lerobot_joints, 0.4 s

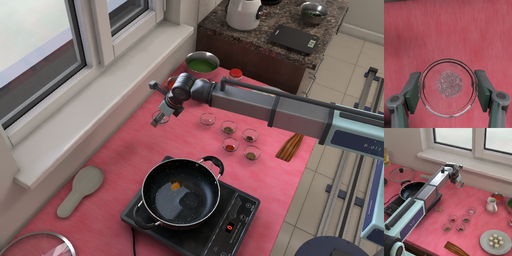R joints -7 87 138 171 -5 -61 11, 912 82 123, 44 -2 -90, -5 -100 0, 65. Torso joints 663. Camera 415 871 1095, 28 -61 -74, -88 -47 6
{"j1.pos": -6.5, "j2.pos": 86.6, "j3.pos": 137.6, "j4.pos": 170.7, "j5.pos": -4.8, "j6.pos": -61.0, "j7.pos": 10.9, "grip.pos": 68, "t1.pos": 663.5}

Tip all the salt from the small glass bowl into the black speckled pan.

{"j1.pos": -12.9, "j2.pos": 90.9, "j3.pos": 110.7, "j4.pos": 143.2, "j5.pos": -8.9, "j6.pos": -66.4, "j7.pos": 21.0, "grip.pos": 58, "t1.pos": 663.5}
